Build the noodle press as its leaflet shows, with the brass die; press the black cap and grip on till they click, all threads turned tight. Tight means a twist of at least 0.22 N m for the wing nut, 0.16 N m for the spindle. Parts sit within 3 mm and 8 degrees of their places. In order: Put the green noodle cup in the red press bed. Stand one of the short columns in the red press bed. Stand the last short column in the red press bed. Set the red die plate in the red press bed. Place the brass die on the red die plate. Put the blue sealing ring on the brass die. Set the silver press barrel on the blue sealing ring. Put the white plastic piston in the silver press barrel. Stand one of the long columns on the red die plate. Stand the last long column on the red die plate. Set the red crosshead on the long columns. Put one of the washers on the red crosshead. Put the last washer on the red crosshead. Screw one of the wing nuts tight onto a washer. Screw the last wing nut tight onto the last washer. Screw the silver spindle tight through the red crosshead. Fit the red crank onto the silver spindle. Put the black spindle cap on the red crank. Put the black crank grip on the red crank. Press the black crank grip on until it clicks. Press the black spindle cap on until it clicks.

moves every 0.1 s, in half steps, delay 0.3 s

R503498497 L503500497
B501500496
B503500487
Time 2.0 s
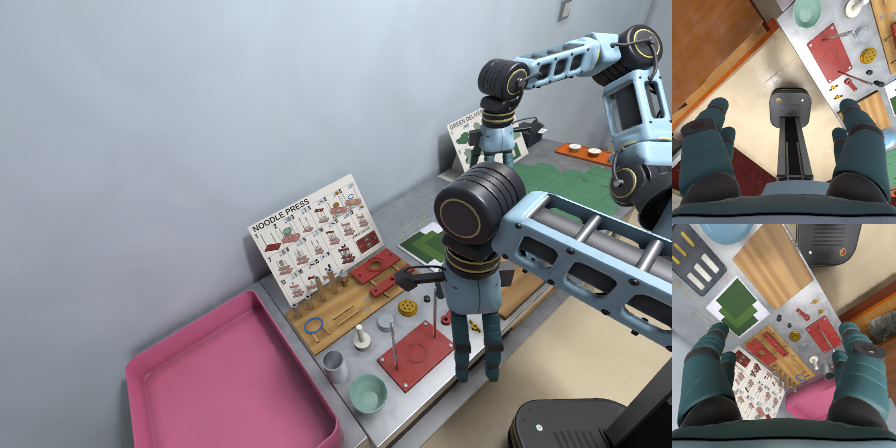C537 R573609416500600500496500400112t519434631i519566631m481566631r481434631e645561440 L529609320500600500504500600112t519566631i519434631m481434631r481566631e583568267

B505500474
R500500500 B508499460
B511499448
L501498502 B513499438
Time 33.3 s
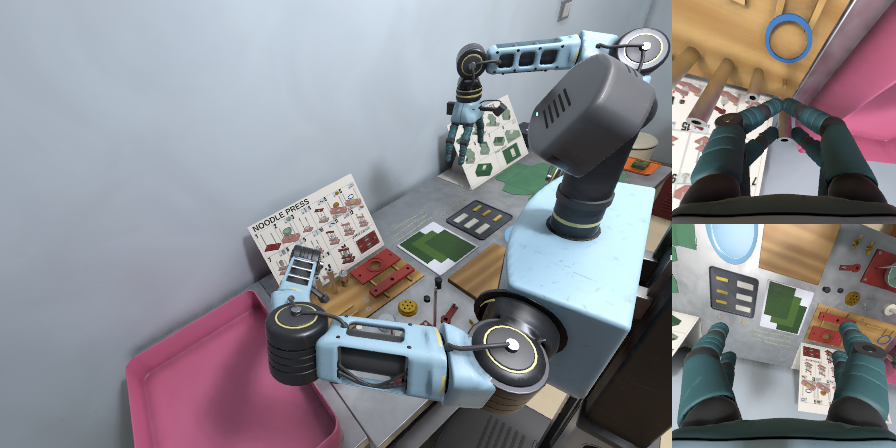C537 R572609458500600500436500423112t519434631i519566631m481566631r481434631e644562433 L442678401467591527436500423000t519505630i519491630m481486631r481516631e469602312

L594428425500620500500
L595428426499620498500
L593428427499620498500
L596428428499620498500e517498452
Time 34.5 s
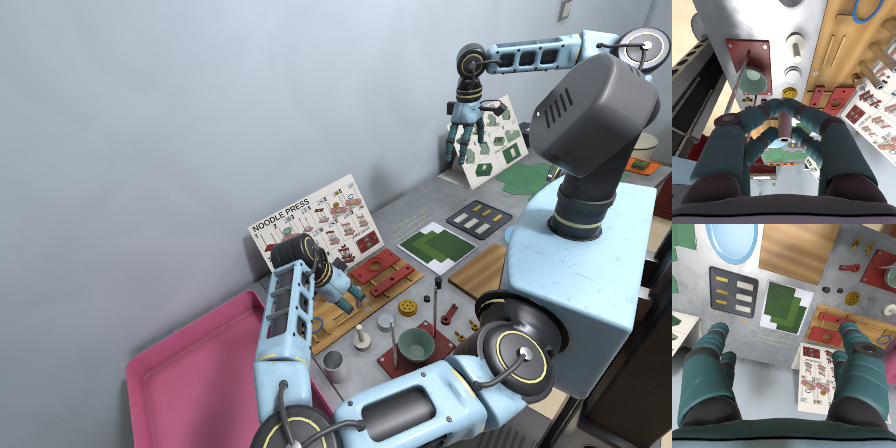C537 R572609457500600500436500423112t519434631i519566631m481566631r481434631e644561433 L488642366536591520454499589000t519504630i519491630m481487631r481516631e474598279

L530512477497536499500e497494510
L515524489
L505522496499506498500
L501514497
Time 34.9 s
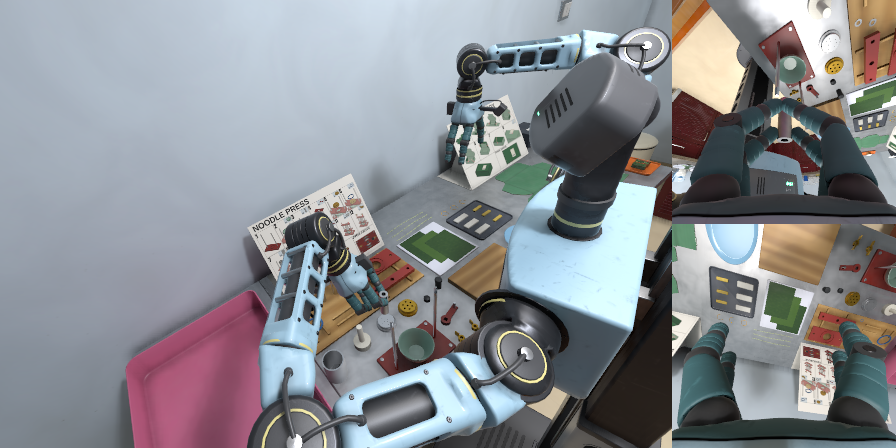C537 R572609457500600500436500423112t519434631i519566631m481566631r481434631e644561433 L499637358541591502499499600000t519504630i519491630m481487631r481516631e473597281

L501506497
hold
L502502499
L502500499
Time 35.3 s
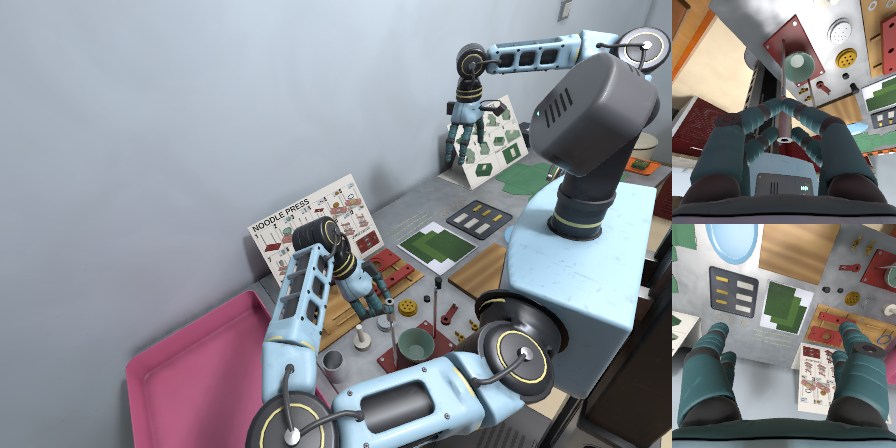C537 R572609457500600500436500423112t519434631i519566631m481566631r481434631e644561433 L500640357542591499504499600000t519504630i519491630m481487631r481516631e473597281

hold
hold
L499500498498500496500
L499500498497500493500
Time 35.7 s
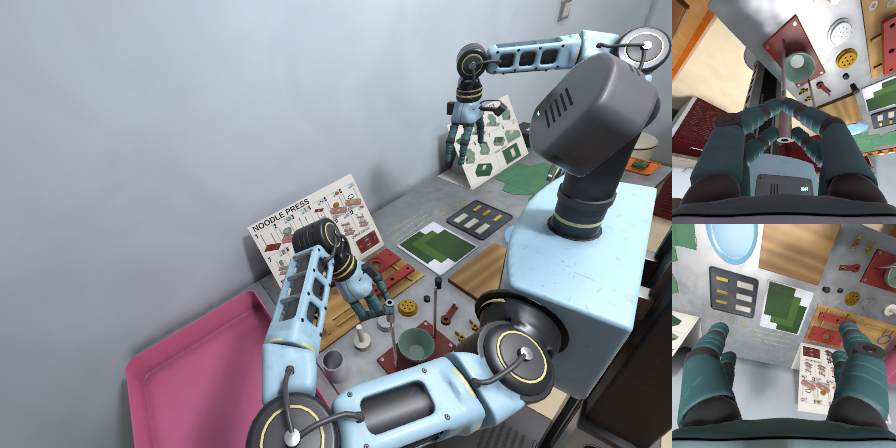C537 R572609457500600500436500423112t519434631i519566631m481566631r481434631e644561433 L500641357542591499504499600000t519504630i519491630m481487631r481516631e473597281

L499502498497500493500
L499504498498500494500
L501506497i500503499
L501506497
hold
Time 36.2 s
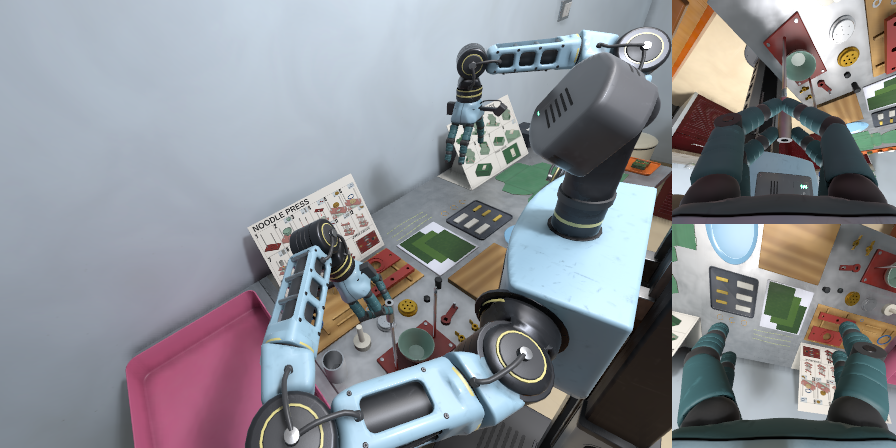C537 R572609457500600500436500423112t519434631i519566631m481566631r481434631e644561433 L500641357544590498504501600000t519504630i519491630m481487631r481516631e473598282

L502504499
L502504499
L502506499
hold
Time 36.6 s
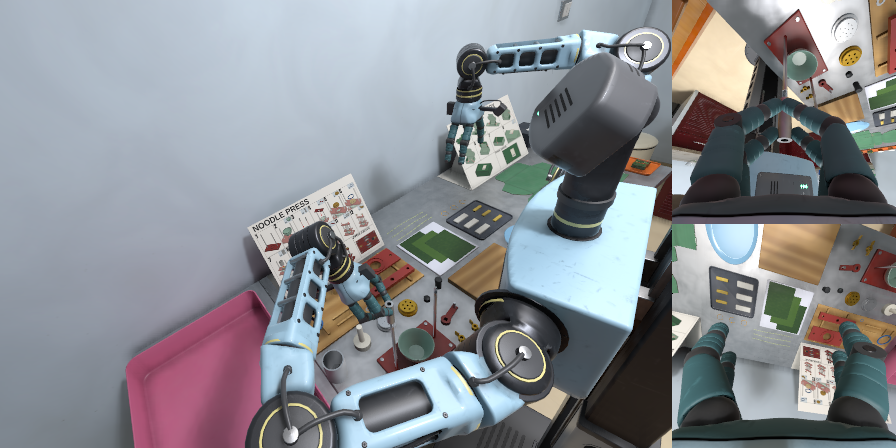C537 R572609457500600500436500423112t519434631i519566631m481566631r481434631e644561433 L499642357545589498504501600000t519504630i519491630m481487631r481516631e473598282

L501504497
L501504497
hold
hold
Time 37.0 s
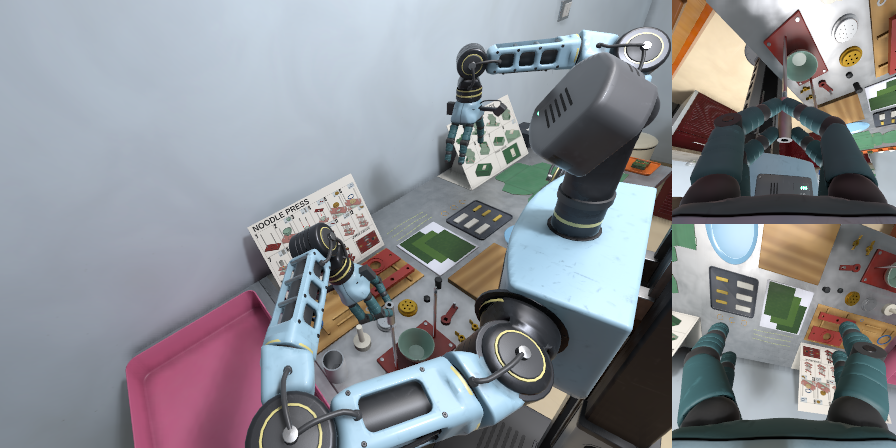C537 R572609457500600500436500423112t519434631i519566631m481566631r481434631e644561433 L500643357545589498504501600000t519504630i519491630m481487631r481516631e473599282

hold
L502520499
L502542499
L502566499
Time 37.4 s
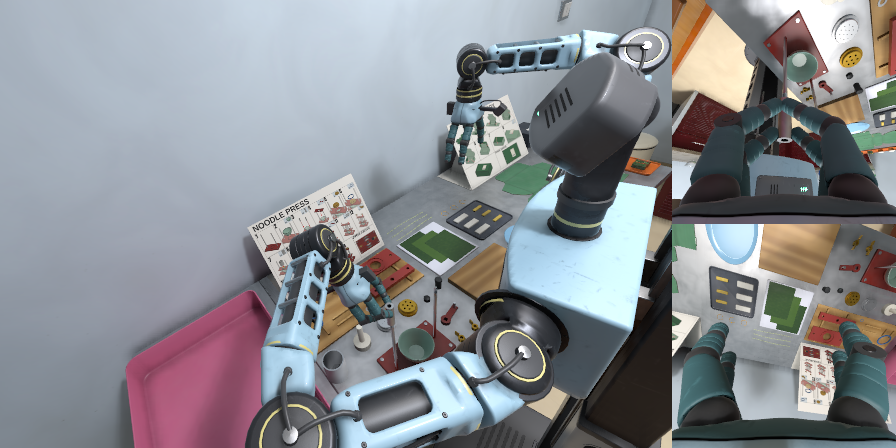C537 R572609457500600500436500423112t519434631i519566631m481566631r481434631e644561433 L499644357545589498504501600000t519504630i519491630m481487631r481516631e473599282

L501580497
L501588497
L503592497
L502594499
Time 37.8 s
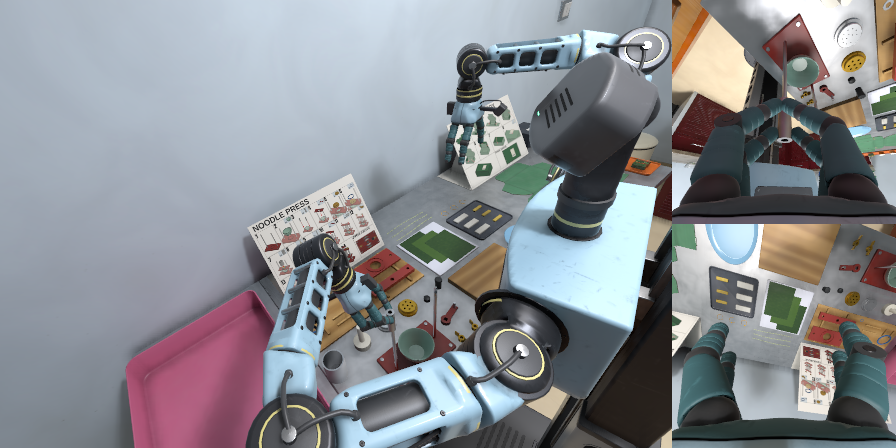C537 R572609457500600500436500423112t519434631i519566631m481566631r481434631e644561433 L499653357545589497504501600000t519504630i519491630m481486631r481516631e472602282

L501594497e495520513
L501594497501500502500i500504499
L501592497
L501592497
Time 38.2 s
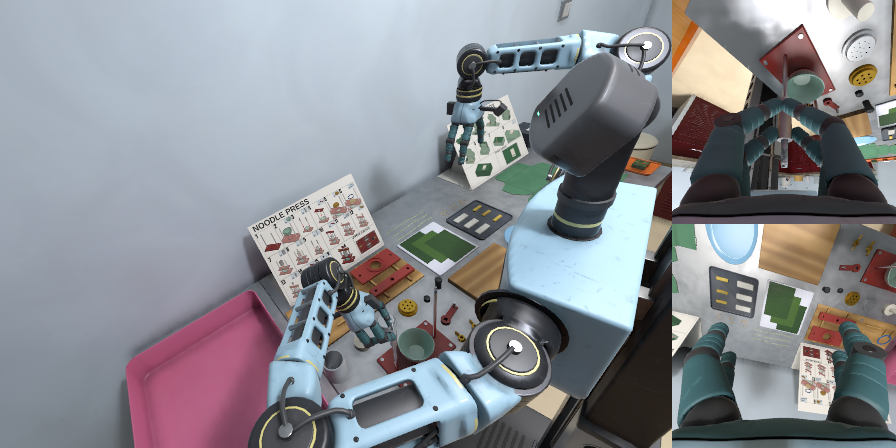C537 R572609457500600500436500423112t519434631i519566631m481566631r481434631e644561433 L500669357546589497504501600000t519504630i519491630m481487631r481516631e472606283

L502590499
L501582497
L501568497
L501550497
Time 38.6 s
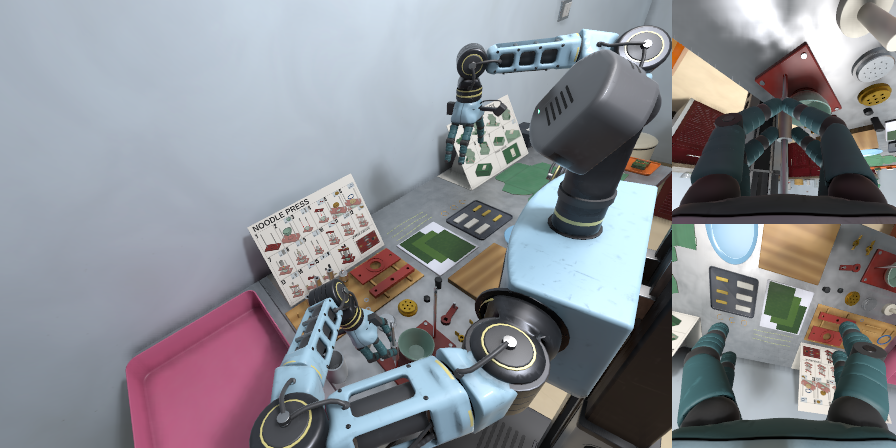C537 R572609457500600500436500423112t519434631i519566631m481566631r481434631e644561433 L500685357546589497504501600000t519505630i519492631m481487631r481516631e471611286

L502534499
L502518499
hold
hold
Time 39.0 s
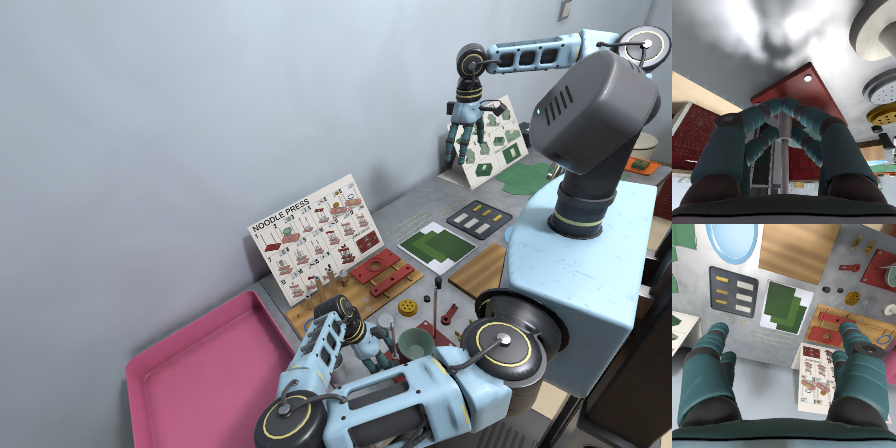C537 R572609457500600500436500423112t519434631i519566631m481566631r481434631e644561433 L500695357545589497504501600000t519505630i519492631m481487631r481516631e470614289

L501506497
L501508497i500503498
L501508497t500504500i500498499m500502498r500497499
Lt500513501i500490501m500496500r500503500
Lt500519501i500485501m500491500r500506500
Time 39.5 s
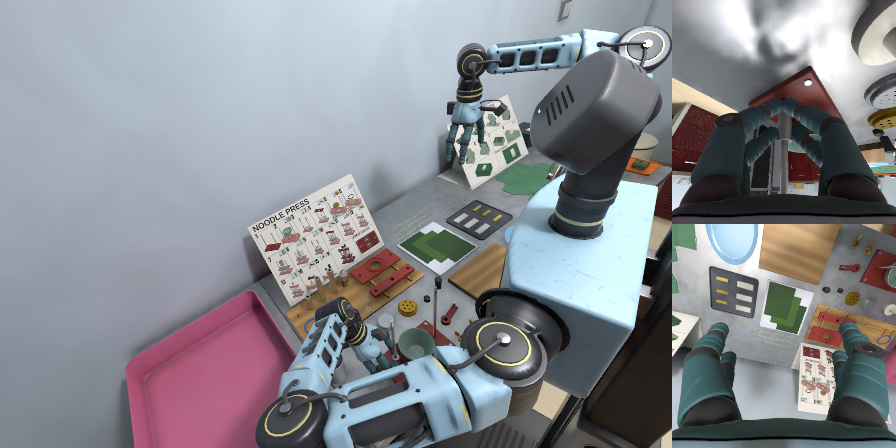C537 R572609457500600500436500423112t519434631i519566631m481566631r481434631e644561433 L500696357545589498504501600000t519505630i519492631m481487631r481515631e470615289

Lm500491500r500507500
Lm500494500
Lt500502500
Li500499500r500501500
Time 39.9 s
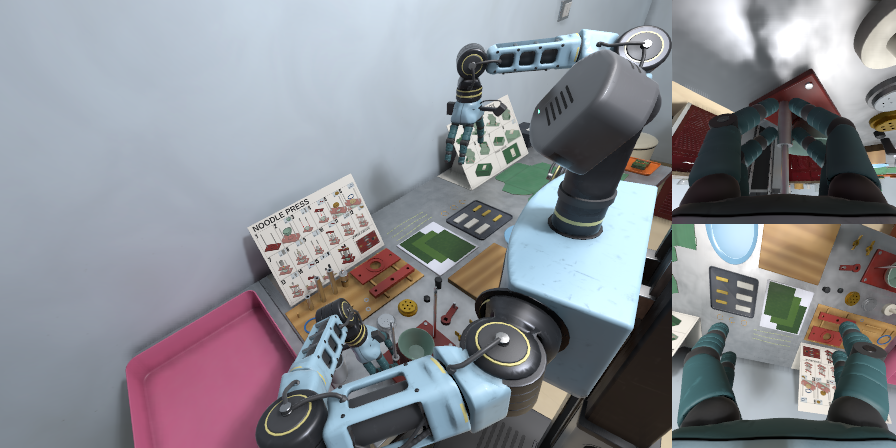C537 R572609457500600500436500423112t519434631i519566631m481566631r481434631e644561433 L500697357545589497504501600021t519519631i519482631m481482631r481519631e470615289

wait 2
L497498499t500499500i500501500
L485490500
L470482499
L468472500
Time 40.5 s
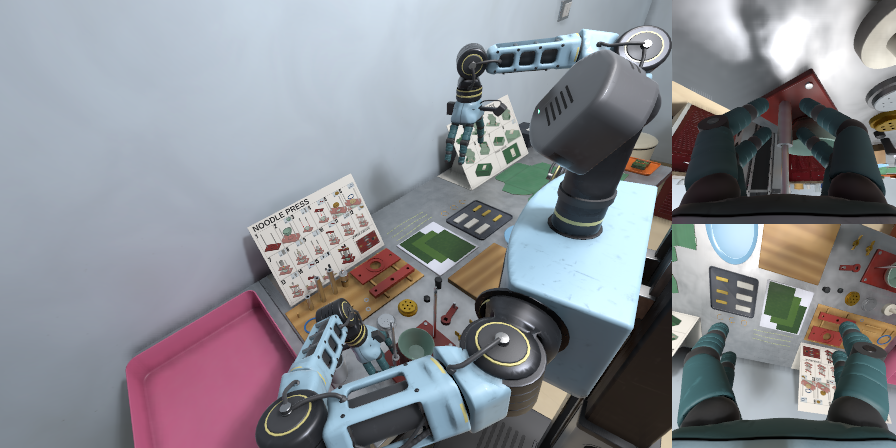C537 R572609457500600500436500423112t519434631i519566631m481566631r481434631e644561433 L500697357545589497504501600031t519523631i519477631m481478631r481523631e470615289

L473464502498498501500t500501500i500499500m500499500r500501500
L477456512498490501500
L469452525500474500500
L449452549501450502500e498480501
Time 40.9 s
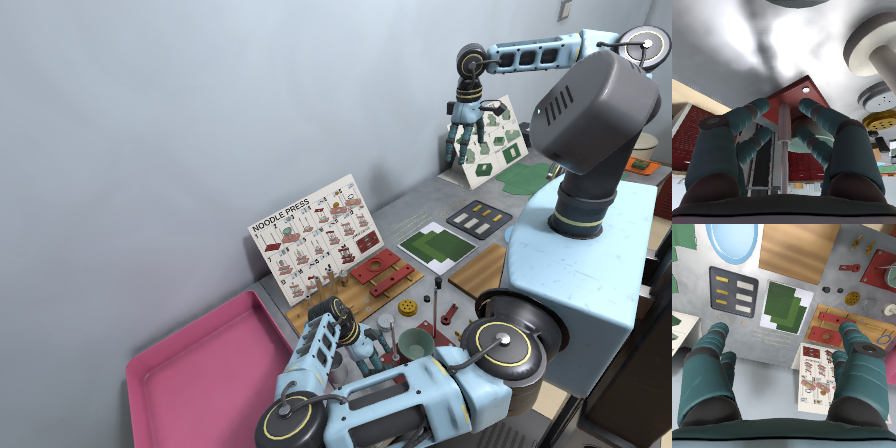C537 R572609457500600500436500423112t519434631i519566631m481566631r481434631e644561433 L495693357545589497504501600029t519523631i519477631m481477631r481523631e470614288

L424454572501426502500e496482510
L404462593501406502500e495482524
L394472606501394502500
L390480612501388502500
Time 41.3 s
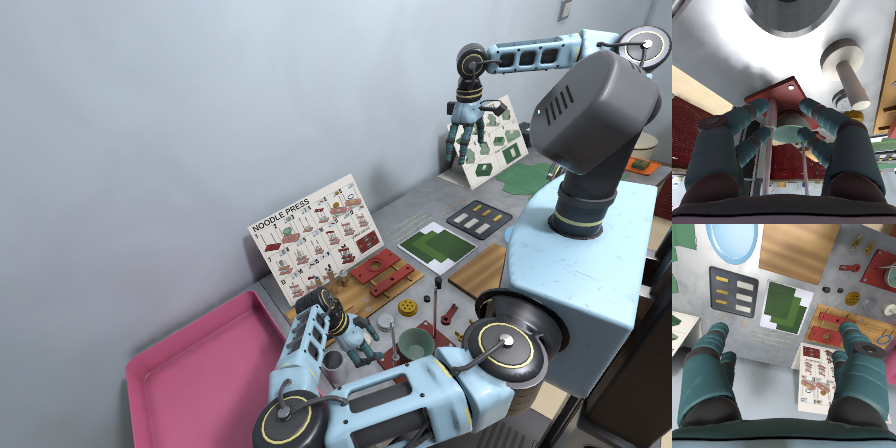C537 R572609457500600500436500423112t519434631i519566631m481566631r481434631e644561433 L487685364544590508480501598031t519524631i519476631m481477631r481524631e470611288

L388486613502386504500
L387488615500386504500
L389488615500386504500
L398490609500394504500e498480590
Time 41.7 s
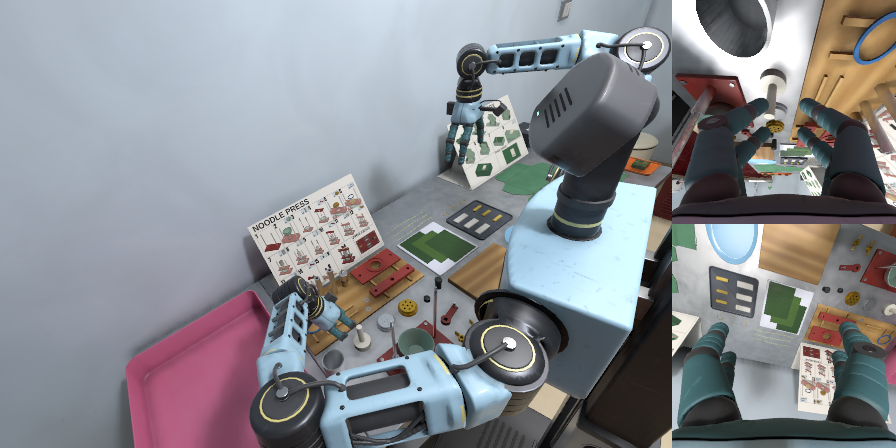C537 R571609457500600500436500423112t519434631i519566631m481566631r481434631e644561433 L469681383531590531427502568031t519524631i519476631m481477631r481524631e469609295

L409494595502404504500e502480590
L431508574502426504500
L453524549502450504500
L476532525502472504500
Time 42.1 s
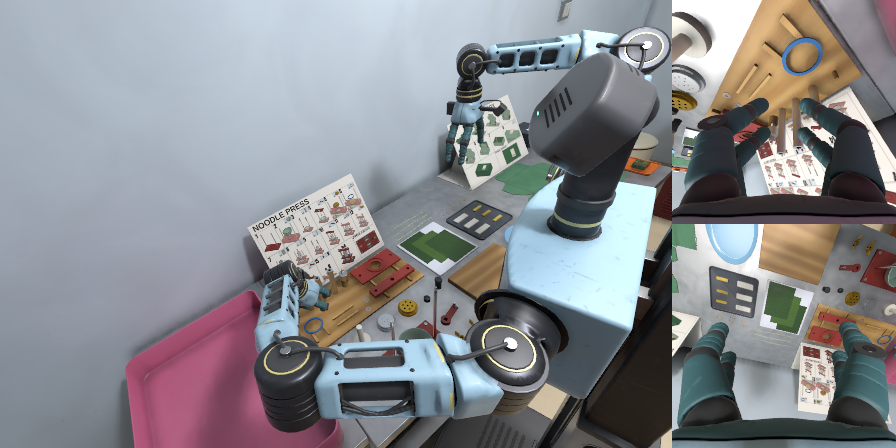C537 R571609457500600500436500423112t519434631i519566631m481566631r481434631e644561433 L450680401507591541401501513031t519524631i519476631m481477631r481524631e468606309

L490534508
L498524501
hold
L502506499
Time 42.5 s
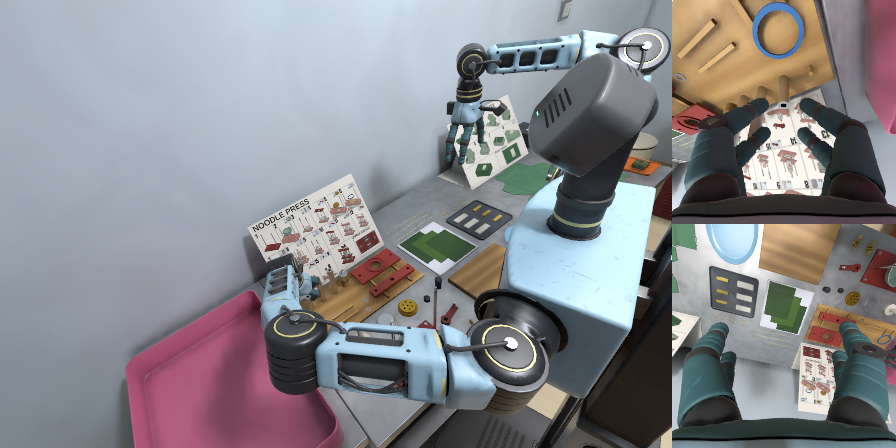C537 R572609458500600500436500423112t519434631i519566631m481566631r481434631e644562433 L444684408496591542400500491031t519524631i519476631m481477631r481524631e469607316

hold
hold
hold
L505512496
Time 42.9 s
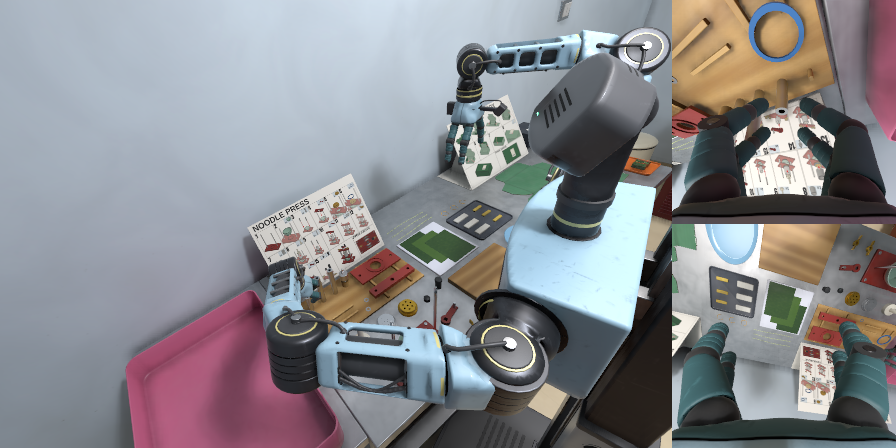C537 R572609457500600500436500423112t519434631i519566631m481566631r481434631e644562433 L444686408495591542400500490031t519524631i519476631m481477631r481524631e469608317

L507524495500502500500
L507540495
L505548496
L503544497
L502532499
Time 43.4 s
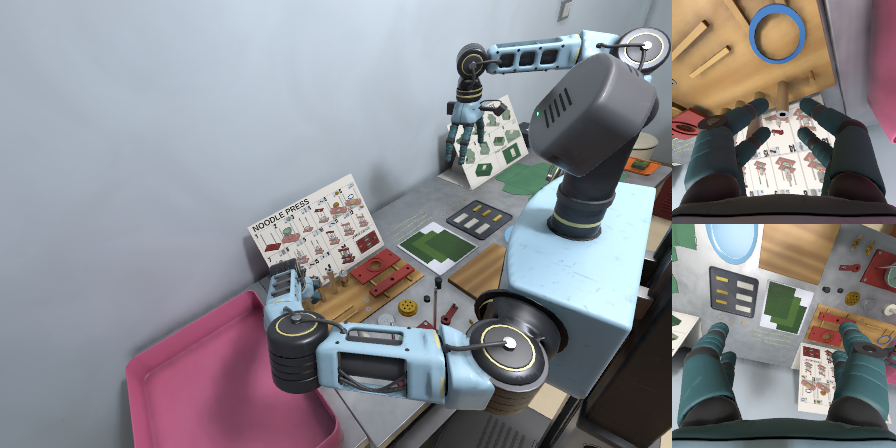C537 R572609457500600500436500423112t519434631i519566631m481566631r481434631e644562433 L444688408496591542400499491031t519524631i519476631m481477631r481524631e469610317

L502518499
hold
hold
Lt500494500i500505500m500505500r500496500
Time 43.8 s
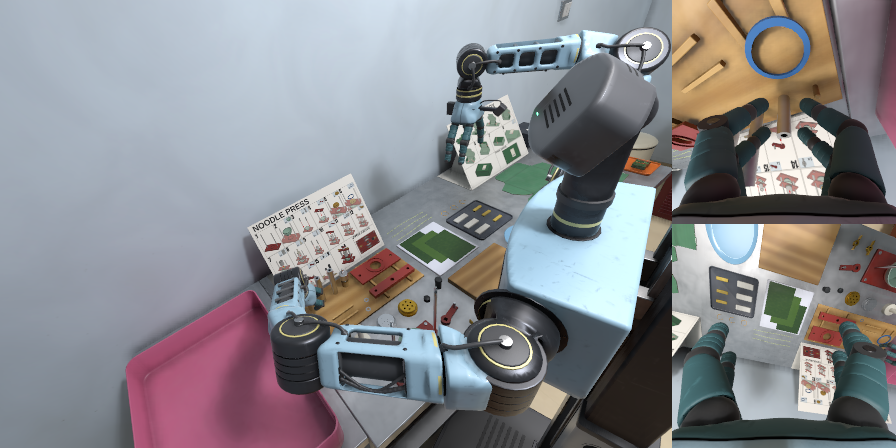C537 R572609457500600500436500423112t519434631i519566631m481566631r481434631e644562433 L445695408496591542400500491031t519524631i519476631m481477631r481524631e469613319

hold
Lt500494500i500505500m500505500r500496500
Lt500494500i500505500m500505500r500496500
Lt500494500i500505500m500505500r500496500
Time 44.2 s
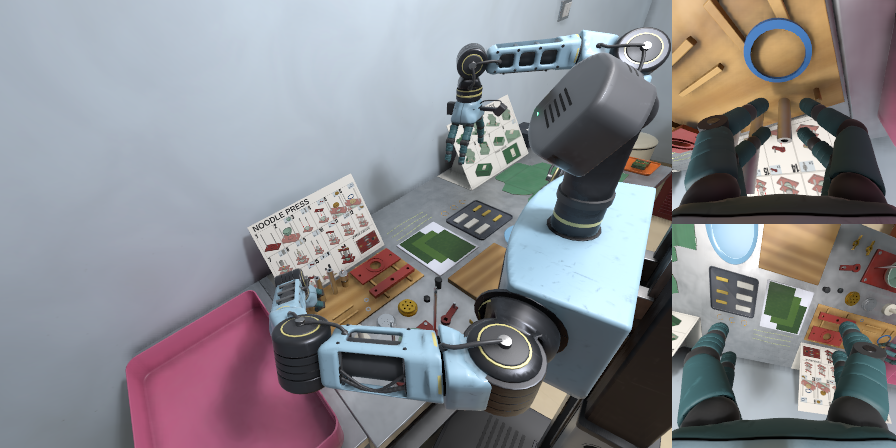C537 R572609457500600500436500423112t519434631i519566631m481566631r481434631e644562433 L445696408496591542400500491026t519521631i519478631m481479631r481522631e469613319

Lt500494500i500505500m500505500r500496500
Lt500494500i500505500m500505500r500496500
Lt500494500i500505500m500505500r500496500
Lt500494500i500505500m500499500r500501500
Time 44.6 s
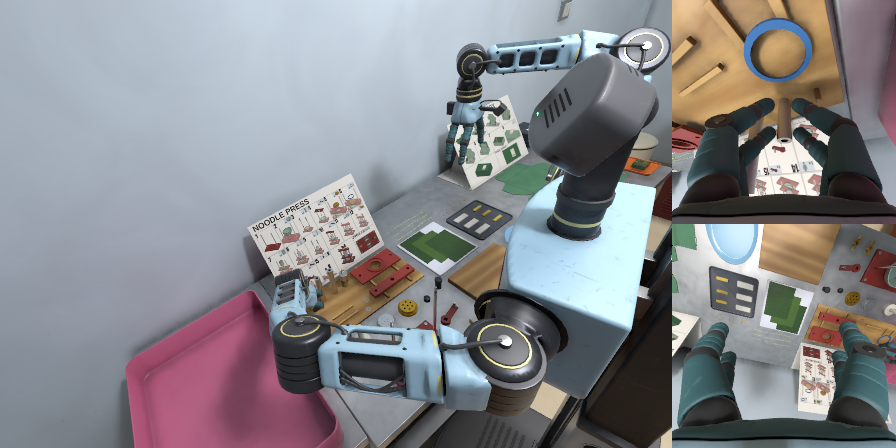C537 R572609457500600500436500423112t519434631i519566631m481566631r481434631e644562433 L445696408496591542400500491013t519513631i519484631m481484631r481518631e469613319

Lt500495500i500505500m500499500r500501500
Li500505500
Li500505500
Lt500497498i500504498m500505498r500496498
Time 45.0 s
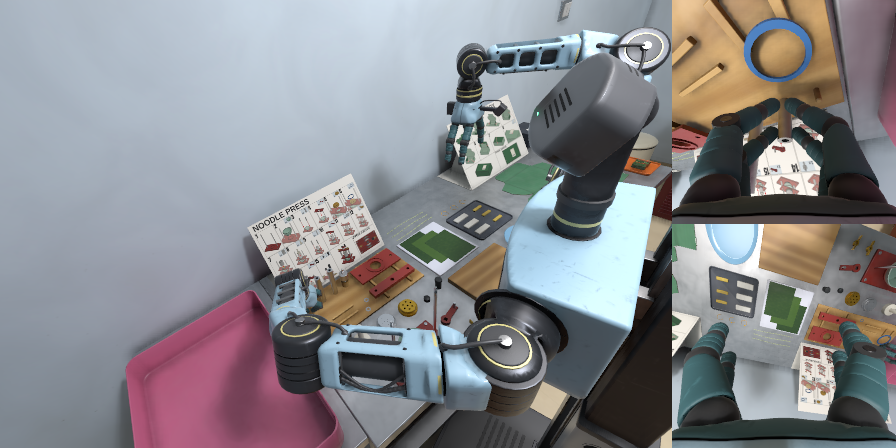C537 R572609457500600500436500423112t519434631i519566631m481566631r481434631e644562433 L445696408496591542400500491000t519506631i519490631m481486632r481517631e469613319

Lt500495498i500505497m500507498r500493498
Li500505497m500507498
hold
hold
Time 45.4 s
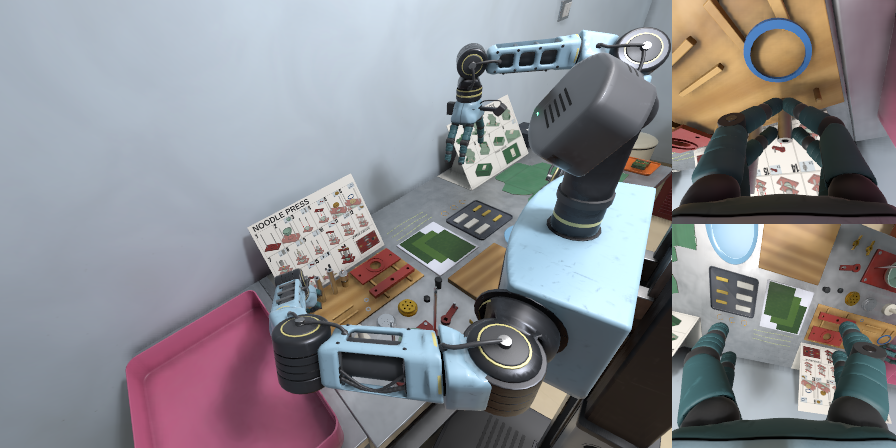C537 R572609457500600500436500423112t519434631i519566631m481566631r481434631e644562433 L445696408496591542400500491000t519505631i519492631m481486631r481516631e469613319

L501484497
L501472497
L501458497
L502454499i500505498
L502446499t500497498
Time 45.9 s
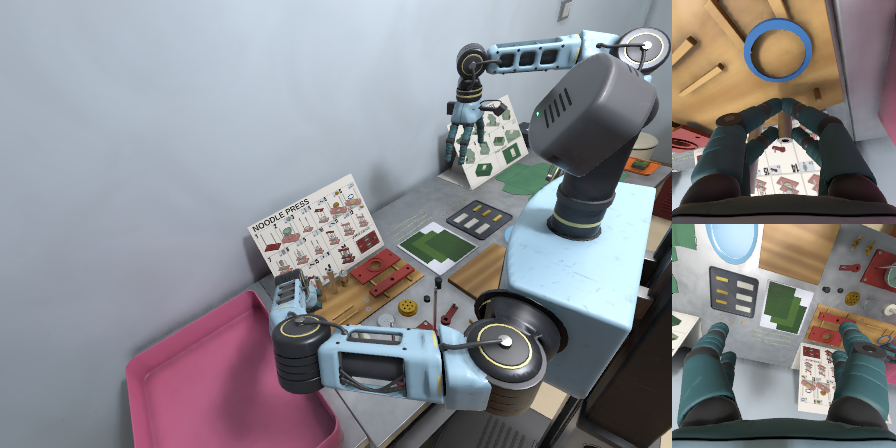C537 R572609457500600500436500423112t519434631i519566631m481566631r481434631e644562433 L445695408496591542400500491000t519504631i519491631m481487631r481516631e469612318

L502440499
L503416497499504498500
L511394495499510498500i500504498
L529382490500530500500t500497499
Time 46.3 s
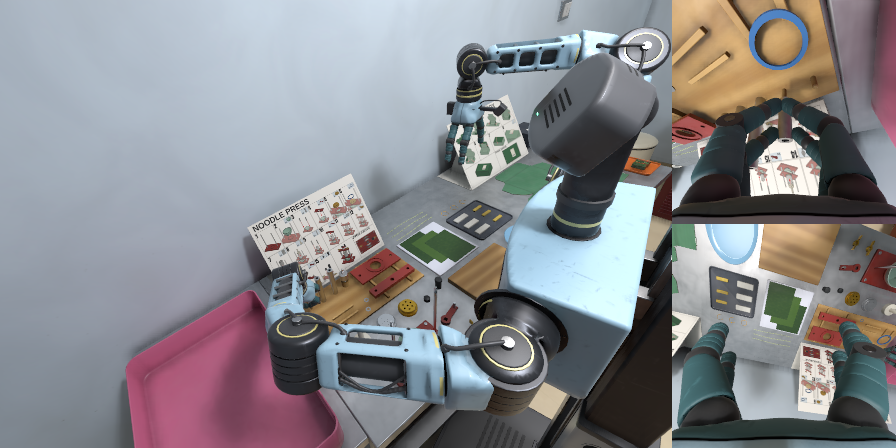C537 R572609457500600500436500423112t519434631i519566631m481566631r481434631e644562433 L445688408496591542400499491000t519504631i519491631m481487631r481516631e469608316

L550388484500552500500
L573406477500580500500t500498499
L588426473500600500500
L600444470500612500500e500494496
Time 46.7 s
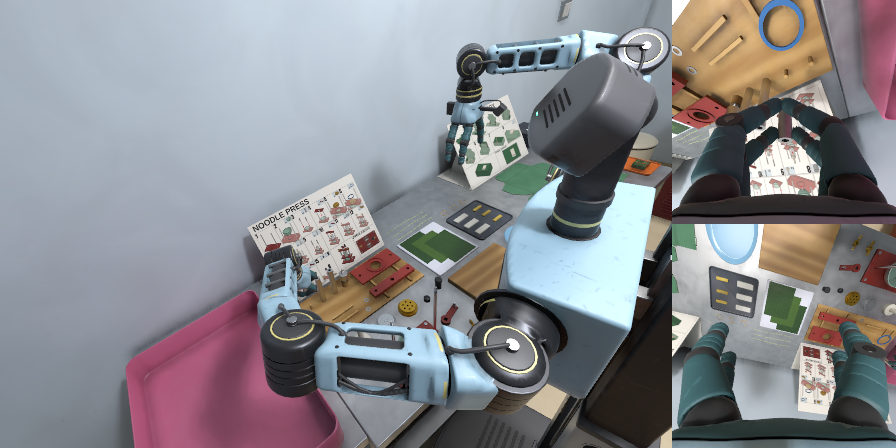C537 R572609457500600500436500423112t519434631i519566631m481566631r481434631e644562433 L447671407500591542400500500000t519504631i519491631m481487631r481516631e468602312

L604456470500616500500
L607460471499616498500
L607462471499616498500
L609462471499618498500
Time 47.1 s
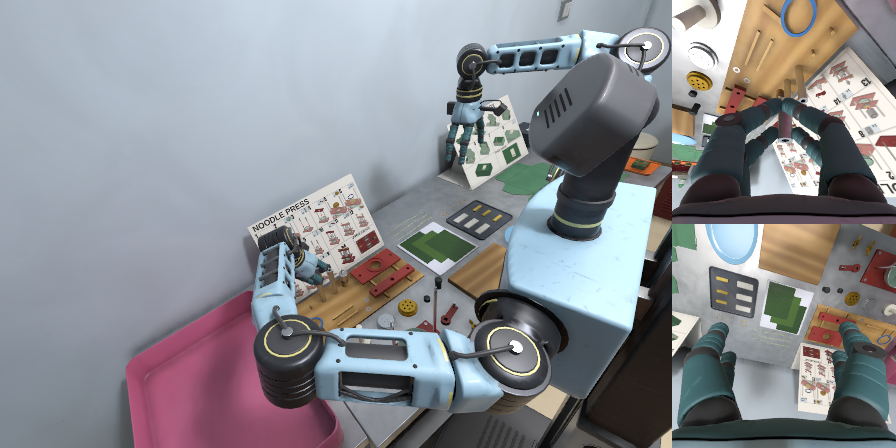C537 R572609457500600500436500423112t519434631i519566631m481566631r481434631e644561433 L462659403521591536415499552000t519504631i519491631m481487631r481516631e469600309

L609464471499618498500
L609464471499618498500
L610464472499618498500e515484563
L612462472499618498500e519482568
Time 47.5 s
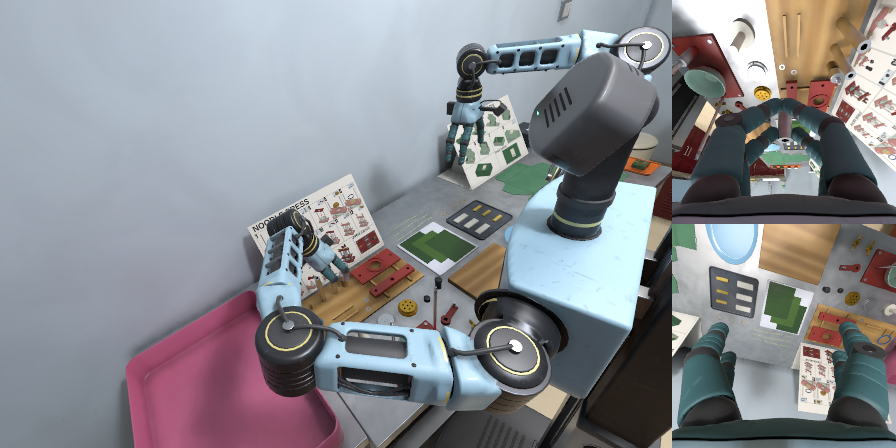C537 R572609457500600500436500423112t519434631i519566631m481566631r481434631e644561433 L480652398538591515465499594000t519504631i519491631m481487631r481516631e469600314

L613464471500618500500e524478568
L613462469500616500500i500503498e526480569
L613464469499616498500e531480571
L611462470499616498500e539470575
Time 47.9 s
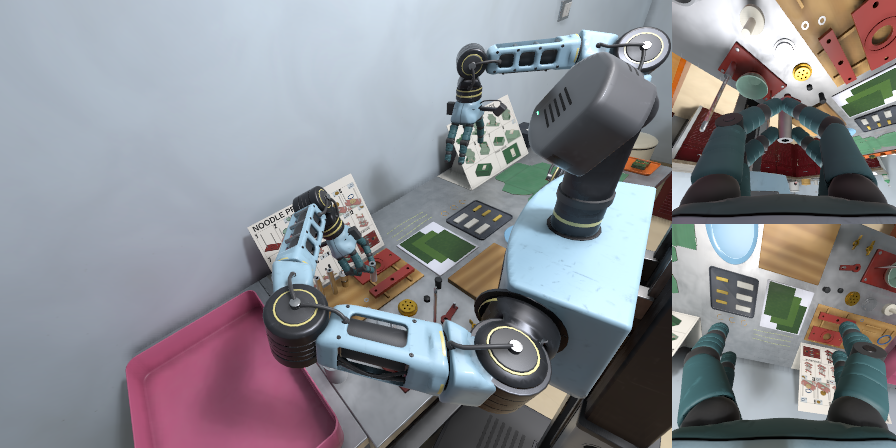C537 R572609457500600500436500423112t519434631i519566631m481566631r481434631e644562433 L498646393539591488531500595000t519504631i519491631m481487631r481516631e472597324

L609464471499614498500e548454571
L601466472499604498500e555436560
L588470473499590498500e553442550
L564476478499566498500e546450533
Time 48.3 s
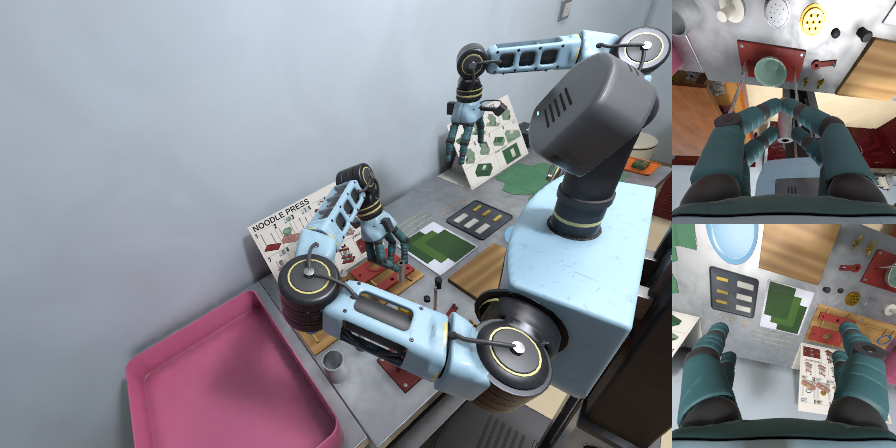C537 R572609458500600500436500423112t519434631i519566631m481566631r481434631e644561433 L516640388523591466584499555000t519504631i519491630m481487631r481516631e478592336

L545486484499546498500e535462522
L531502487499534498500e527476517
L526516489500528500500
L519526492500520500500
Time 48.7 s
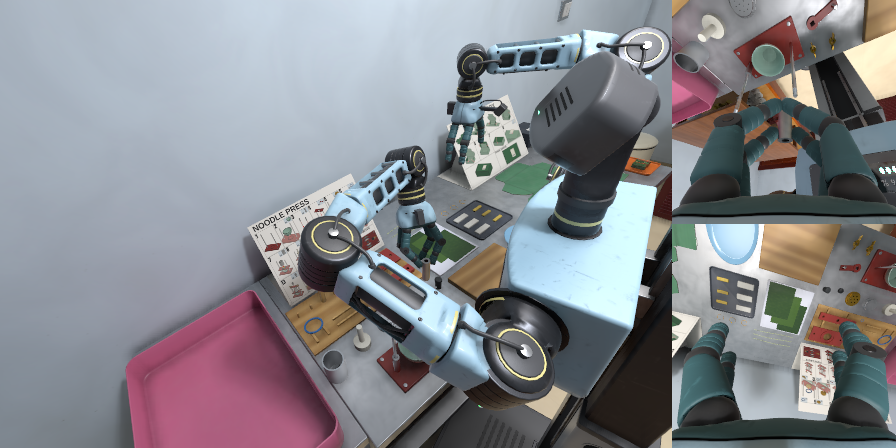C537 R572609458500600500436500423112t519434631i519566631m481566631r481434631e644561433 L529636384504591459600499508000t519504631i519491630m481487631r481516631e486582343

L511528495
L505522496
hold
L500506496
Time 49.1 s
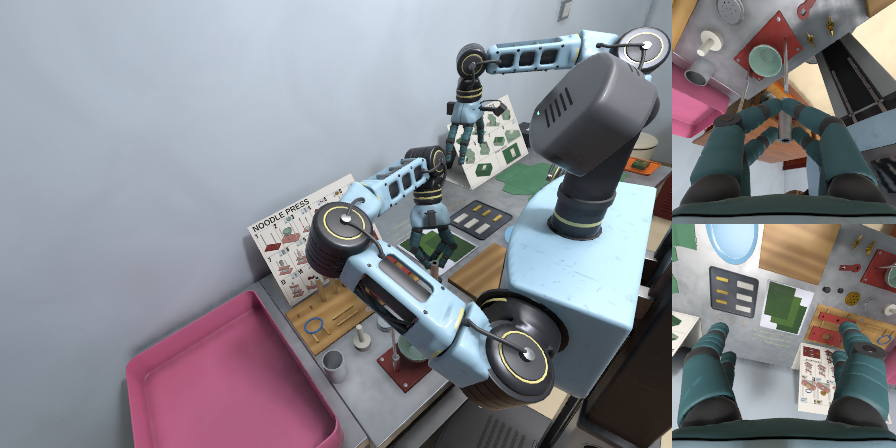C537 R572609458500600500436500423112t519434631i519566631m481566631r481434631e644561433 L533638383497591458600499492000t519504631i519491630m481487631r481516631e488582345

hold
hold
hold
L499502498496500500500
